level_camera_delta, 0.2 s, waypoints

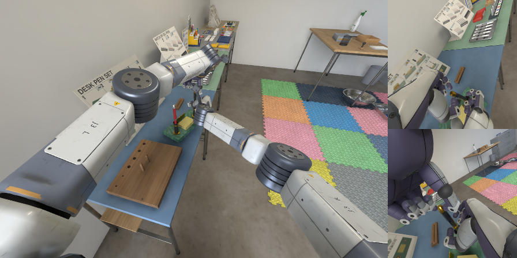R 2 454 682, -57 43 70, 77 0 64, 16, tips 17 25 107, 17 69 107, 6 43 74, -10 41 66, -21 39 59. L 4 399 674, 0 100 1, 57 1 -82, 12, tips 17 -28 107, 18 -66 108, 6 -43 71, -10 -41 61, -22 -40 56. Head 12 44. Camera 1350, 0 69 72, 100 0 0

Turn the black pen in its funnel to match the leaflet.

R500500500500501500501t500500500i500500500m500500500r500500500l500500500 L499500501499500500499t500499500i500499500m500500502r500500503l501501503 E497500
